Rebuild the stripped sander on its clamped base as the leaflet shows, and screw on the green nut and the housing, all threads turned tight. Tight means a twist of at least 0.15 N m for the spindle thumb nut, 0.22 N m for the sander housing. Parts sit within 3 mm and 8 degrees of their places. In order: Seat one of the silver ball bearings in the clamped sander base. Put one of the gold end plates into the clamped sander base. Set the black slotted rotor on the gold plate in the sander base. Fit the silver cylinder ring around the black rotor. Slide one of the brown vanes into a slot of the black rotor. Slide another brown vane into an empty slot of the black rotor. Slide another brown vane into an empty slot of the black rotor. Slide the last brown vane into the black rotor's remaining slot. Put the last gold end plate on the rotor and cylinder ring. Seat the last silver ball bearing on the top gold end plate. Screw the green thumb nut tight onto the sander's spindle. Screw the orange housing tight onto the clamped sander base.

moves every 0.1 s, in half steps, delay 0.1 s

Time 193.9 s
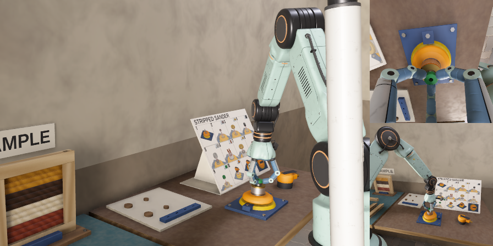C510 R567609563500600499534499406021t500481632i516509632m484509633e572483504

R498500501500422500500t500496500i504501500m497502500
R500500500500400500500t500497500
R500500500500392500500t500499500
R500500500500390500500i501501500m499501500
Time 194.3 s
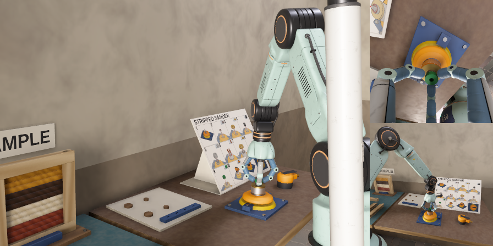C510 R567609564500600499583499445028t500477632i519510632m481511633e572484504

R500500500500390500500
R500500500500388500500t500499501m499501500
R500500500498390501500
R500500500498390501500
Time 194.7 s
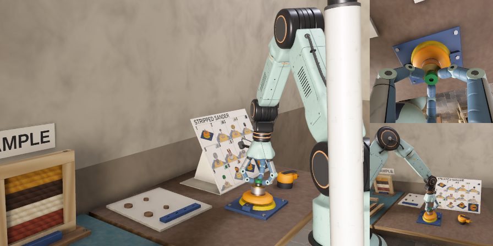C510 R567609564501600499597500525030t500477633i520511632m480512633e572483504

R500500500500388500500
R502500499500388500500
R500500500500388500500
R500500500500390500500
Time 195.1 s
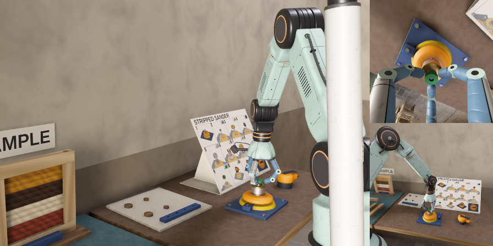C510 R567609563501600499546500589031t500476633i520511632m480512633e572483504

R500500500498390501500
R500500500498388501500
R500500500500388500500
R500500500500390500500
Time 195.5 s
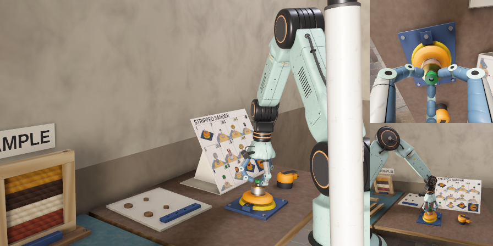C510 R567609564500600499465501594031t500476633i520511632m480512633e572483504

R500500500500390500500
R500500500500390500500
R500500500500388500500
R500500500500388500500
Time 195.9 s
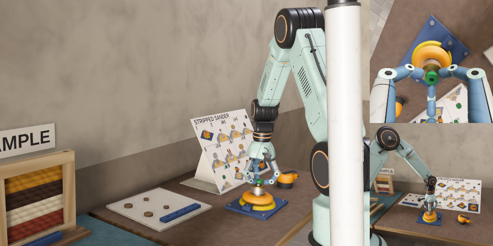C510 R567609564500600500407500537031t500476633i520511632m480512633e572483504

R500500500500390500500
R500500500500390500500
R500500500500388500500
R500500500500388500500
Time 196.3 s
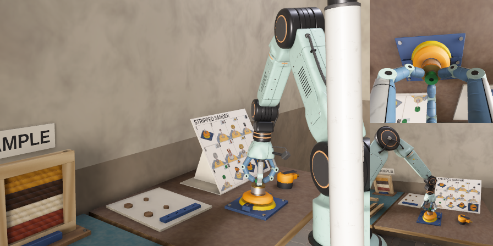C510 R567609564500600500411500455031t500476633i520511632m480512633e572483504

R500500500499390498500
R500500500499396498500
R500500500500420500500
R500500500498448501500
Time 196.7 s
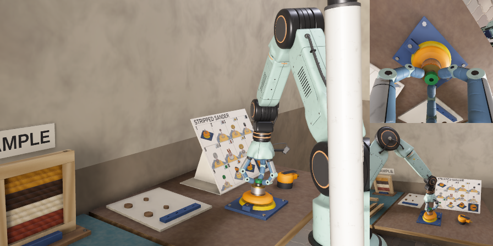C510 R567609564501600499469499405031t500476633i520511632m480512633e572483504

R500500500500474500500
hold
hold
Rt500506500i496498501m505497500
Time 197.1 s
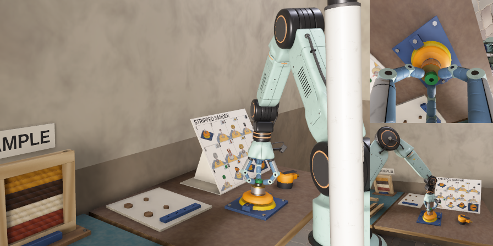C510 R567609564501600499486499401031t500476633i520511632m480512633e572483504

R500500500500504500500
R500500500500506500500
R500500500500512500500t500499500i495497500m505497500
R500500500500528500500t500500498i497499498m503498498
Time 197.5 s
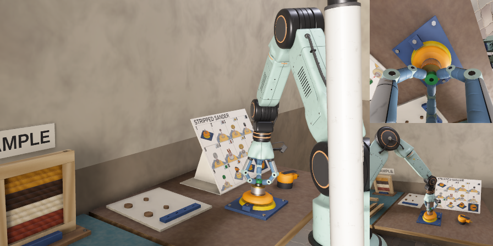C510 R567609564501600499482499402023t500481633i517510633m483510633e572483504

R500500500500548500500t500504497i494497496m506496496
R500500500500576500500t500507496i491496493m509494493
R500500500500600500500t500507496i490495493m510494493
R500500500500610500500
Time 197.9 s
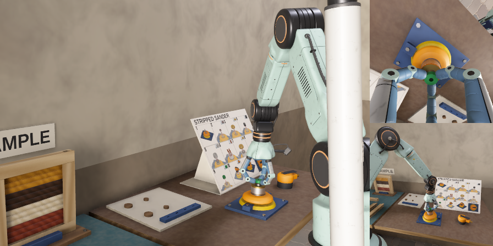C510 R567609563500600499441499420020t500481632i516508632m485509633e572483504

R500500500500610500500
R500498500502612499500
R500498500502610499500t500506497m509493493
R500500500500610500500
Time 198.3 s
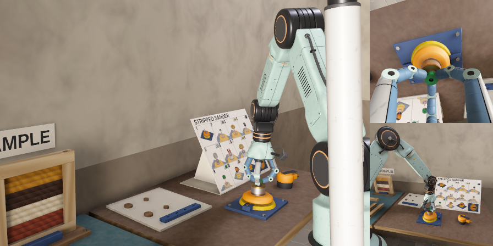C510 R567609564501600500401501490020t500482632i516508632m485509632e572483504

R500500500500612500500
R500498500500610500500
R500498500500610500500
R502500499500612500500
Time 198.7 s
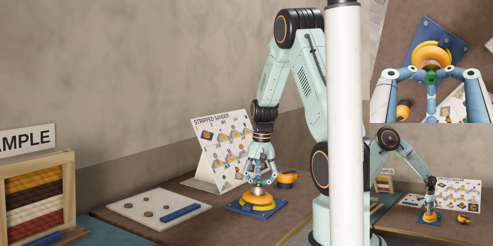C510 R567609564501600499426501567020t500481632i516508632m485509632e572484504

R502500499500612500500
R500498500500610500500
R500498500502610499500
R500498500502612499500
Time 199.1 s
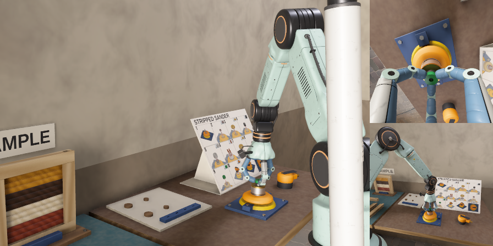C510 R567609564501600499500501600020t500481632i516508632m485509632e572484504

R500498500500612500500
R500500500500612500500
R499500498502610499500
R499498498502612499500
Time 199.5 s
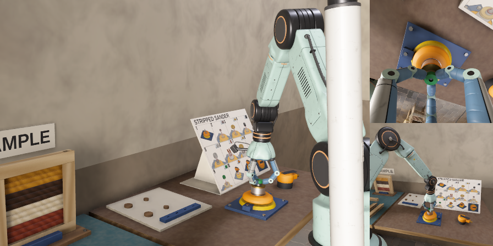C510 R567609564501600499575500566020t500482632i516508632m485509632e572484504

R500498500500610500500
R500500500500612500500
R500498500502612499500
R500498500502612499500
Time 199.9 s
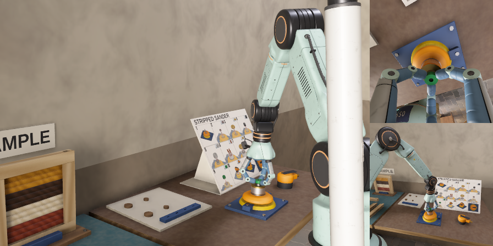C510 R567609564500600499599500488020t500482632i516508632m485509632e572484504

R500500500500610500500
R500498500500612500500
R500498500500606500500
R500500500502580499500
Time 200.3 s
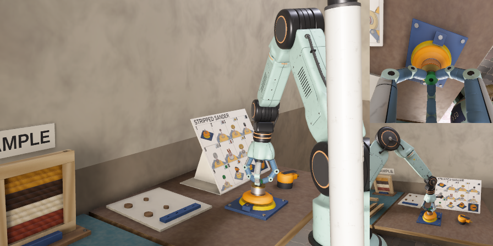C510 R567609563500600499558499419020t500482632i516508632m485509632e572484504

R500498500499550498500
R500498500499526498500
Rt500505498i492497496m507493495
Rt500503499i494498497m506494496
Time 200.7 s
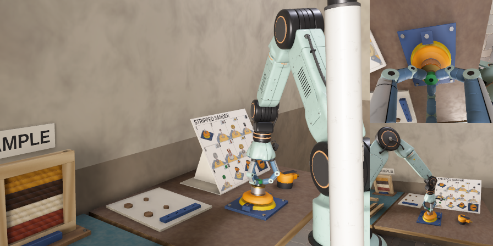C510 R567609563500600499528499404020t500482632i516508632m485509632e572484504

Rt500503498
Rt500504498i494497496m506495495
hold
R498500501500498500500t500502499i497498498m503497498
R498500501500496500500t500500501i499500500m500500501
R500500500500482500500t500498500i502501500m498501500
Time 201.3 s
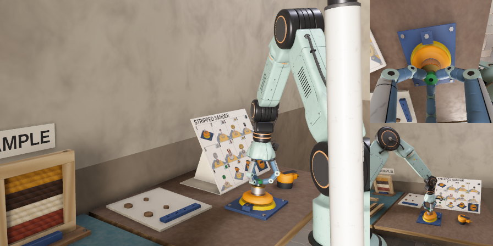C510 R567609563501600499529499404021t500481632i516509632m484508633e572484504

R500500500500460500500t500495500i503502500m497502500
R500500500498434501500i503502499m497502499
R500500500498410501500t500498500
R500500500500394500500i502501500m498501500
